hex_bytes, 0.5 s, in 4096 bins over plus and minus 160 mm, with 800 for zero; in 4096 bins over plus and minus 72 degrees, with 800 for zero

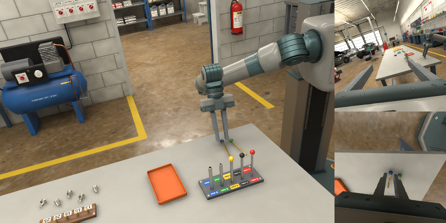R 130 633 844, 5 93 -36, 99 0 13, 25. L 772 374 591, -96 7 -27, -26 15 95, 128. Camera 664, -7 50 87, 99 15 0

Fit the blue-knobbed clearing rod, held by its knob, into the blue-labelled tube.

823802867800800800CE78008007FF800800800000
